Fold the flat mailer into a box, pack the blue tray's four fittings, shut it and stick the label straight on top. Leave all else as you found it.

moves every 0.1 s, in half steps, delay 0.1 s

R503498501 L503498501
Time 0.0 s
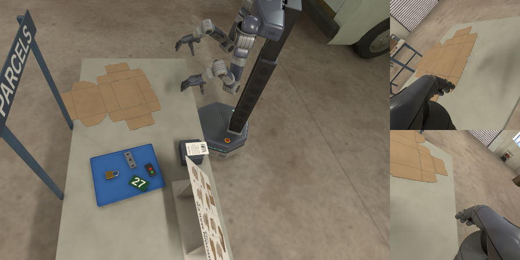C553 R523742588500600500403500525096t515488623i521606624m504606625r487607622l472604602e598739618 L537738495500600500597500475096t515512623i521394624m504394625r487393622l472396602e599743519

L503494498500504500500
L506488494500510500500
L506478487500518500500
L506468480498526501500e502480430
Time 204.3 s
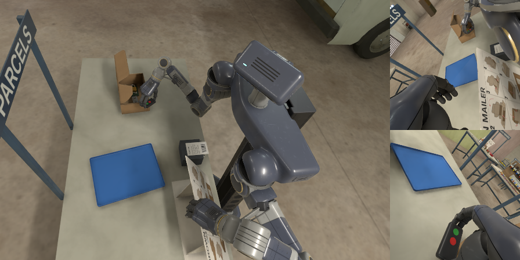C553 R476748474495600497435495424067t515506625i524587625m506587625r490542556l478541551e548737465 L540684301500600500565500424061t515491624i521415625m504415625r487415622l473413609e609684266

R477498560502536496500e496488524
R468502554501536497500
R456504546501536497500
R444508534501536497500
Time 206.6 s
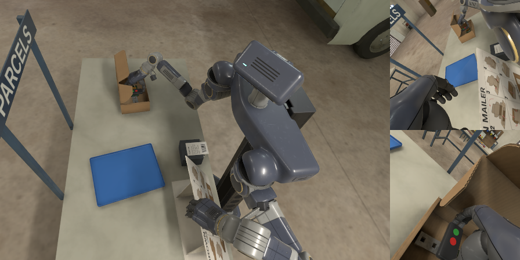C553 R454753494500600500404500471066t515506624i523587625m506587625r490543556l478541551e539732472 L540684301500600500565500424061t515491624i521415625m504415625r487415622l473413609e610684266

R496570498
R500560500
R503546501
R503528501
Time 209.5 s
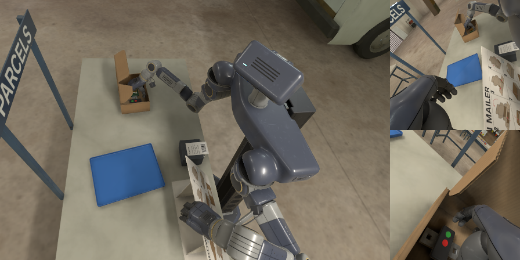C553 R454762494500600500404500472080t515500624i524594626m506594625r490540566l479540559e541735468 L535687299502600505569502428073t515497624i521409626m504409625r487409622l472407608e607685265

R548414493498498501500t500512500i500489500m500488500 L440534470520474494500e481516496
R559418488t500512500i500489500m500488500 L444532472518472495500e482518498
R564422477496498498500t500512500i500489500m500488500 L449530476518470495500e483520499
R563424469497498495500t500501500i499500500m500499500 L454528480518470495500e489520502
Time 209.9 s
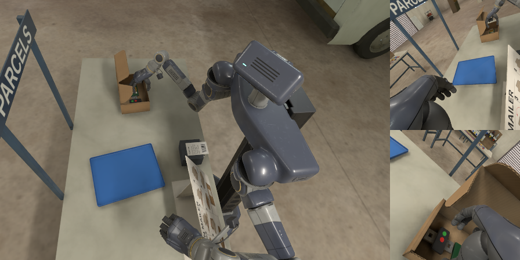C553 R464744492499600500404499471059t515510624i524584626m506583625r490540566l479540559e543734470 L521694293505598521582508443080t515501624i521406625m504406625r487405622l473405607e603689264

R556428454498496494500t501507500i499496500m500496500r500500499l500500499 L460524483518470495500e495518503
R547432441500494493500t500503500i500495500m500496500r500500501l500500501 L467520486517470496500
R540436429501494490500i500496500e501482531 L471518488517470496500
R531440420501494490500t500501500m500499500r500500501e506468549 L475516490518468498500
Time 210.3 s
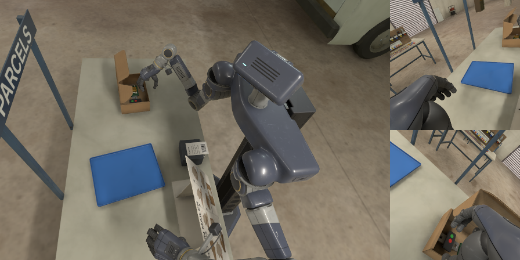C553 R476728481504600500405503469047t515516624i524578626m506578625r490540566l479539559e544733472 L513699290502594535593511465080t515501624i521406625m504406625r487405622l473405607e601693264

R523446414501494490500t500510499i500496499m500495499r500500498l500500499e499458558 L477512494518468498500
R517450408502494489500t500501500i500498500m500499500r500500499l500499500e486446564 L478508495517470496500
R513452406503494491500t500506499i500496499m500496499l500500499e474432567 L481506496517470496500
R508450406503494491500t500496500i500501500m500502500r500500501l501500500e460418567 L481506496517470496500
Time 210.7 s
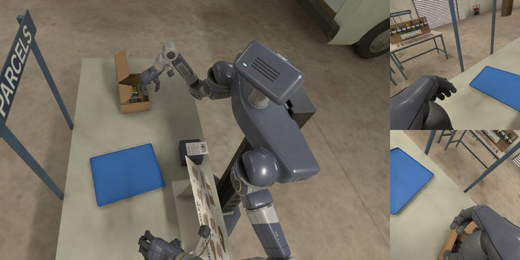C553 R480717462511599503407511465040t515520624i524576625m506575625r490540565l478539559e543725483 L507701289496588547599511489080t515501624i521406625m504406625r487405622l473405607e602696266

R509450408503494493500e449402562 L482502498518472498500
R509450415503496493500m500502501e446394552 L483498499518474498500
R509458432502498496500e452406536 L488498500515478497500
R507470452501498497500e465428520 L493498500509484499500
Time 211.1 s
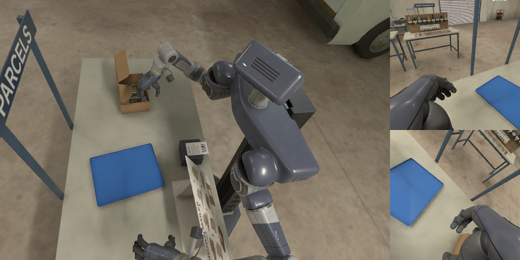C553 R482706444516598507409518463044t515518624i524576625m506576625r490540566l479539559e533704497 L502702289487581557599508511080t515501624i521406625m504406625r487405622l473405607e604698268

R505484475e482462509 L497498502504492499500
hold
hold
hold
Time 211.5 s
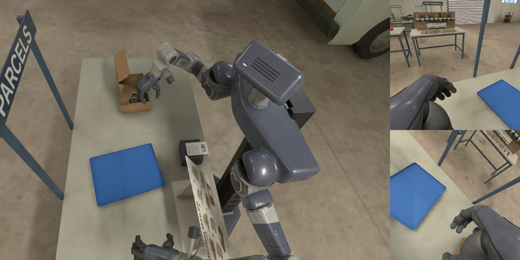C553 R482703439517598508409518462044t515517624i524576625m506576625r490540566l479539559e529694499 L501701289484579559598507516080t515501624i521406625m504406625r487405622l473405607e604699268

hold
hold
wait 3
B500498500
B499493499
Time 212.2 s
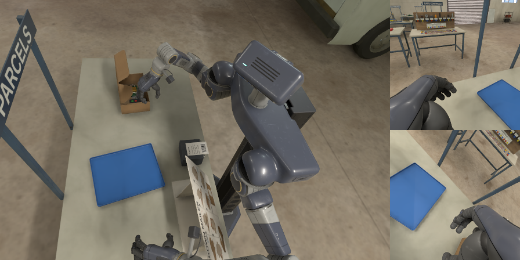C553 R482703439517598507409518462044t515517624i524576625m506576625r490540566l479539559e529694499 L501701289484579559598507516080t515501624i521406625m504406625r487405622l473405607e604699268

B499486498
B498478496
B497470495
B496462494
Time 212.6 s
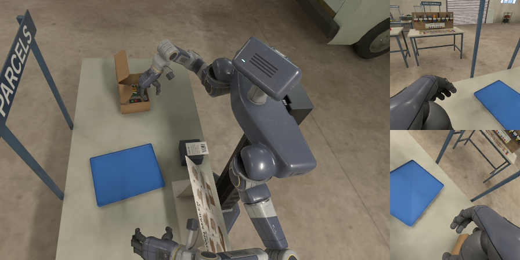C553 R482703446517598508409518463044t515517624i524576625m506576625r490540566l479539559e529695505 L500702296485579559599507515080t515501624i521406625m504406625r487405622l473405607e603699274

B496456493
B495451492
B495446491
B494441491
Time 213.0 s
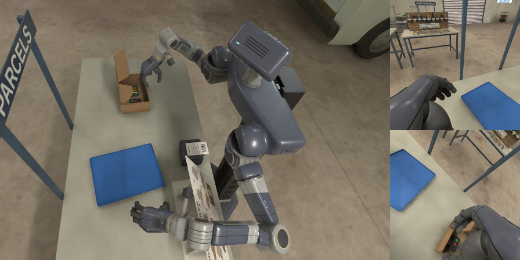C553 R482703469517598507408518465044t515517624i524576625m506576625r490540566l479539559e530695525 L496702318486579559599507513080t515501624i521406625m504406625r487405622l473405607e599699292

B494437490
B493434489
B493432489
R502500503 B493430489
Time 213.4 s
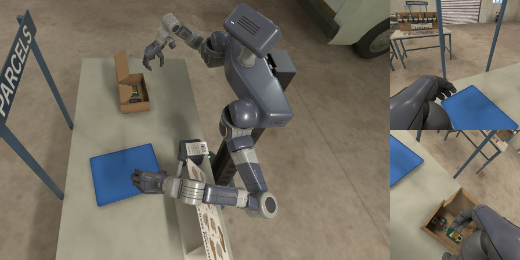C553 R482703500517598506407518468044t515517624i524576625m506576625r490540566l479539559e532694554 L492702349488579560599507510080t515501624i521406625m504406625r487405622l473405607e594699319

B493429488
B493429488
B493431489
B493433489
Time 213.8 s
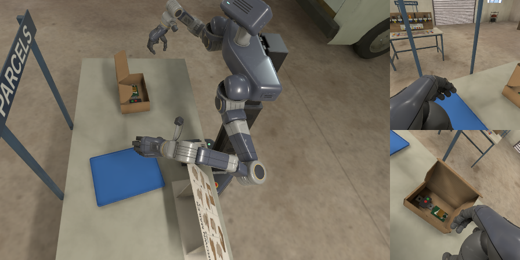C553 R484703535517598506406518471044t515517624i524576625m506576625r490540566l479539559e536695587 L488701384490579560600507507080t515501624i521406625m504406625r487405622l473405607e589699349

B494435490
B494438490
B494442491
B495448491
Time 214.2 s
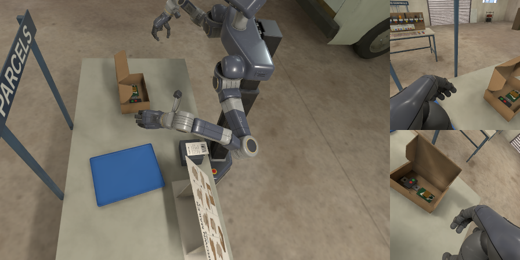C553 R486703566518598505405518474044t515517624i524576625m506576625r490540566l479539559e540695617 L486701415492580560600507503080t515501624i521406625m504406625r487405622l473405607e586699378

B496453492
B496459493
B496466495
B497473496
